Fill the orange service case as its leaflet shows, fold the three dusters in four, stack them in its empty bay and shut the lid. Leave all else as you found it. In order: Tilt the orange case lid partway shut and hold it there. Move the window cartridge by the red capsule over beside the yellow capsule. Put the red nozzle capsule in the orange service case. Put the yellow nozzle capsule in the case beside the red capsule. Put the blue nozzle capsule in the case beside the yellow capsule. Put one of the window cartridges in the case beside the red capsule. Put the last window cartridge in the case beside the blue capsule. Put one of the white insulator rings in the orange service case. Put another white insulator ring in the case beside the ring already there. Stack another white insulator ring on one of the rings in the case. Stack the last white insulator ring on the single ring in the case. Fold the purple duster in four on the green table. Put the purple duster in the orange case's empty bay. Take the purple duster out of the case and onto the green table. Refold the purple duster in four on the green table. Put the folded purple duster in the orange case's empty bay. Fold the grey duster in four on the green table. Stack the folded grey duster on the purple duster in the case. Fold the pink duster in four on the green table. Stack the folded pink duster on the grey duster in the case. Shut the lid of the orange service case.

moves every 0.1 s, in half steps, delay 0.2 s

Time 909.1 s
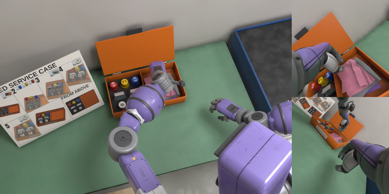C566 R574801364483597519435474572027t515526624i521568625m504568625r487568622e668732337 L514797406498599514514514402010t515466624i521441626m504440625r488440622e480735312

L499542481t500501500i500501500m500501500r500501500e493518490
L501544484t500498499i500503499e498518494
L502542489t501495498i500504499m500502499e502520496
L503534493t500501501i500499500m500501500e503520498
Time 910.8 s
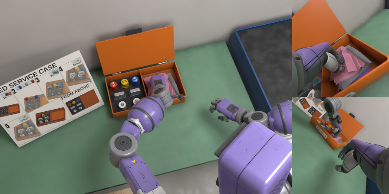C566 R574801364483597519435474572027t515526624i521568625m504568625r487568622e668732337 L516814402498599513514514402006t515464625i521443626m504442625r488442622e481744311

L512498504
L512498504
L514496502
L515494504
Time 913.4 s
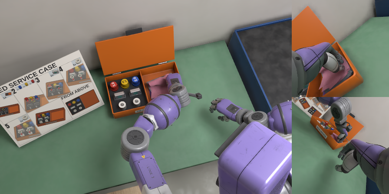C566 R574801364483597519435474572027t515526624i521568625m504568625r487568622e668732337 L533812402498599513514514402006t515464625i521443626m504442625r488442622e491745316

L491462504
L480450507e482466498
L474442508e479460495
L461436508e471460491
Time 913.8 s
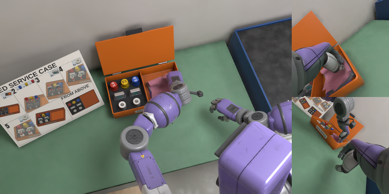C566 R574801364483597519435474572027t515526624i521568625m504568625r487568622e668732337 L532806403498599514514514402006t515464625i521443626m504442625r488442622e488740316

L457442506e471464486
L470468502500500500500
L490486503
hold
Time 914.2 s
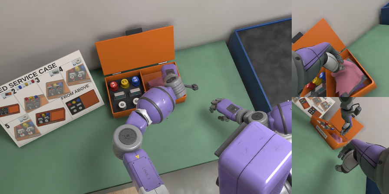C566 R574801364483597519435474572027t515526624i521568625m504568625r487568622e668732337 L524793404498599514514514402006t515464625i521443626m504442625r488442622e483733314

hold
L501518494493496497500
L499536488485490496500
L500546486480488497500
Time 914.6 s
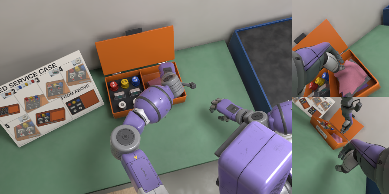C566 R574801364483597519435474572027t515526624i521568625m504568625r487568622e668732337 L524793404498599513514514402006t515464625i521443626m504442625r488442622e484734314

L501542487482488498500
L501542487483490497500
L499542488488490496500
L500546490492492499500
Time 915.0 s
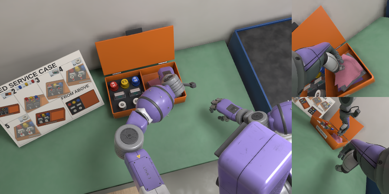C566 R574801364483597519435474572027t515526624i521568625m504568625r487568622e668732337 L524802401500600500522500403006t515464625i521443626m504442625r488442622e487738316

L500544493e510516503
L499536496500498500500
L499522498
L499514498
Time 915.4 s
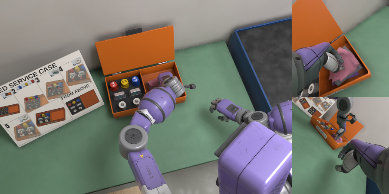C566 R574801364483597519435474572027t515526624i521568625m504568625r487568622e668732337 L523812399501600495527495404006t515464625i521443626m504442625r488442622e489742316

L499512498
L496510501500502500500
L493506500500506500500
L490502500500508500500
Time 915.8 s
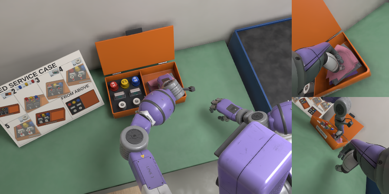C566 R574801364483597519435474572027t515526624i521568625m504568625r487568622e668732337 L523815399501600496527495404006t515464625i521443626m504442625r488442622e490743316

L490500500500512500500
L491498501500514500500
L491500501500512500500
L494500502500508500500
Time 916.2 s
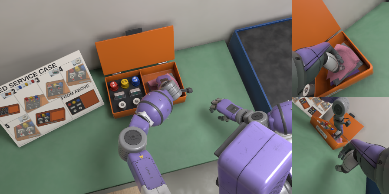C566 R574801364483597519435474572027t515526624i521568625m504568625r487568622e668732337 L521815399501600495519495402006t515464625i521443626m504442625r488442622e488743315

L497500500
hold
hold
L500502500
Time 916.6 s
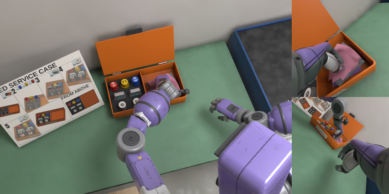C566 R574801364483597519435474572027t515526624i521568625m504568625r487568622e668732337 L520815399501600495515495401006t515464625i521443626m504442625r488442622e487743314

L500504500
L498504501500502500500
L496502501500504500500
L493500500500506500500
L493500500500508500500
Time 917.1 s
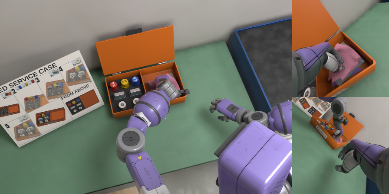C566 R574801364483597519435474572027t515526624i521568625m504568625r487568622e668732337 L520816399501600495514495401006t515464625i521443626m504442625r488442622e487744314

L493500500500510500500
L494500502500508500500
L496500501500504500500
L498500501500502500500
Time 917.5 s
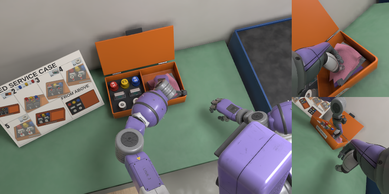C566 R574801364483597519435474572027t515526624i521568625m504568625r487568622e668732337 L519816399500600495508495400006t515464625i521443626m504442625r488442622e485744314

hold
hold
L497500500500504500500
L493500500500506500500
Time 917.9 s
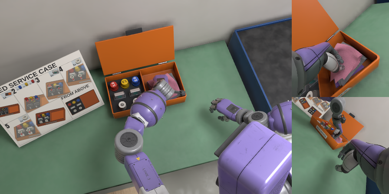C566 R574801364483597519435474572027t515526624i521568625m504568625r487568622e668732337 L518816399500600495507495400006t515464625i521443626m504442625r488442622e485744314

L491500501500508500500
L491500501500508500500
L491500501500508500500
L491500501500508500500
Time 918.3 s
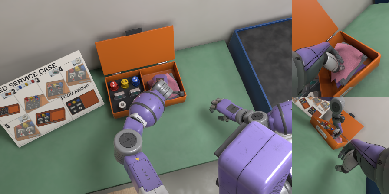C566 R574801364483597519435474572027t515526624i521568625m504568625r487568622e668732337 L517816399500600495502495400006t515464625i521443626m504442625r488442622e484744313

L491500501500508500500
L490500500500508500500
L490502500500508500500
L493502500500508500500
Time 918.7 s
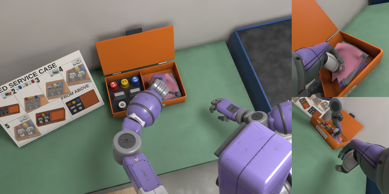C566 R574801364483597519435474572027t515526624i521568625m504568625r487568622e668732337 L515816400500600495496495400006t515464625i521443626m504442625r488442622e483744312

L496500501
hold
hold
hold
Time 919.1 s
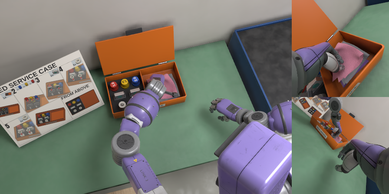C566 R574801364483597519435474572027t515526624i521568625m504568625r487568622e668732337 L514816400499600495492495400006t515464625i521443626m504442625r488442622e483744312

hold
L500498500
L497498500500502500500
L494498499500504500500
L493500500
L491500501499504498500
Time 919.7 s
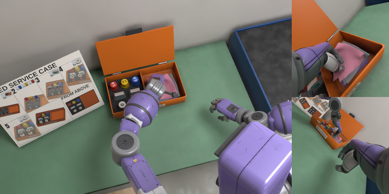C566 R574801364483597519435474572027t515526624i521568625m504568625r487568622e668732337 L513815399499600495491495401006t515464625i521443626m504442625r488442622e482744312

L491500501
L493500500500504500500
L494502499
hold
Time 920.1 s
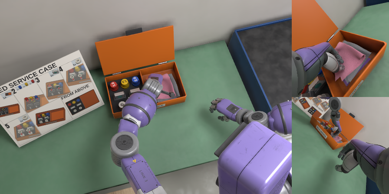C566 R574801364483597519435474572027t515526624i521568625m504568625r487568622e668732337 L511815400500600495488495401006t515464625i521443626m504442625r488442622e482745311

hold
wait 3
L497500500
L496500501500502500500
L493500500
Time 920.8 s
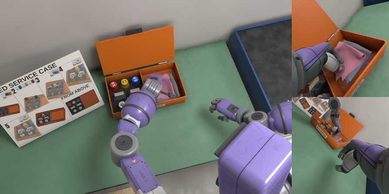C566 R574801364483597519435474572027t515526624i521568625m504568625r487568622e668732337 L511815400499600495488495401006t515464625i521443626m504442625r488442622e482745311

L493500500500502500500e500494500
L496498501500502500500
L498496501
L500494500
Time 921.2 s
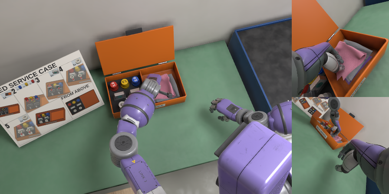C566 R574801364483597519435474572027t515526624i521568625m504568625r487568622e668732337 L510815400499600495486495401006t515464625i521443626m504442625r488442622e482744311

L500488500
L500482500
L500476500
L500468500
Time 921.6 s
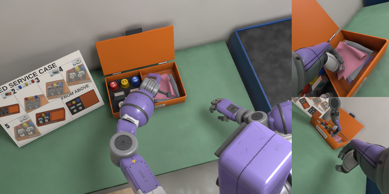C566 R574801364483597519435474572027t515526624i521568625m504568625r487568622e668732337 L509813400499600495486495401006t515464625i521443626m504442625r488442622e481743311

L502462499502498499500
L503454500507490500500
L505448504514482500500
L512444506519476499500e483468493
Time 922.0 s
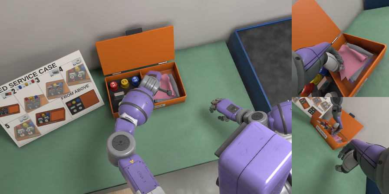C566 R574801364483597519435474572027t515526624i521568625m504568625r487568622e668732337 L510805400500600497489497401006t515464625i521443626m504442625r488442622e478739310

L514442510522474499500e487470495
L512460506514484500500
L504488502504494499500
hold
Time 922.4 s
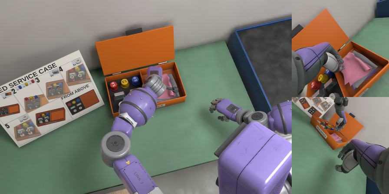C566 R574801364483597519435474572027t515526624i521568625m504568625r487568622e668732337 L512795402500599510504510401006t515464625i521443626m504442625r488442622e475733309

hold
L500500500
hold
L488488501504498502500t500505500i500495500m500495500r500495500
L471464504511496502500t500511500i500489500m500490500r500490500
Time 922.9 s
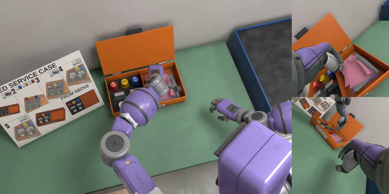C566 R574801364483597519435474572027t515526624i521568625m504568625r487568622e668732337 L512794402500599511505511401006t515464625i521443626m504442625r488442622e475733309

L459446504516494501500t500515500i500485500m500486500
L453440503518492502500r500489500
L452440505518492502500
L454442508518492502500e475480476
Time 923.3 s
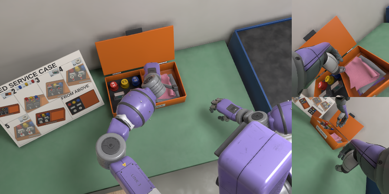C566 R574801364483597519435474572027t515526624i521568625m504568625r487568622e668732337 L504784403498598521509521403033t515477625i521429626m504429625r488431622e470731305

L454444511517494503500
L452446512517494503500
L450446516517492503500
L450446516517492503500
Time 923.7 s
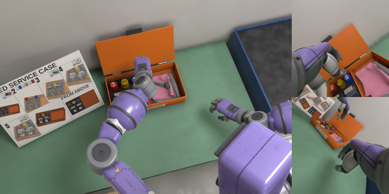C566 R574801364483597519435474572027t515526624i521568625m504568625r487568622e668732337 L496774405495595531513532406037t515479625i521427626m504428625r488427622e465727300

L452448519517492503500
L451446520517492503500
L452448522517494503500e495486493
L450450523517494503500
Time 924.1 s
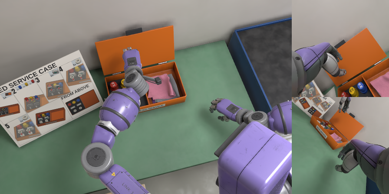C566 R574801364483597519435474572027t515526624i521568625m504568625r487568622e668732337 L485762409491590542517543411037t515479625i521427626m504427625r488427622e463726298

L450458530515494504500
L454466542515496504500
L459484553512498504500
L466506559511500502500
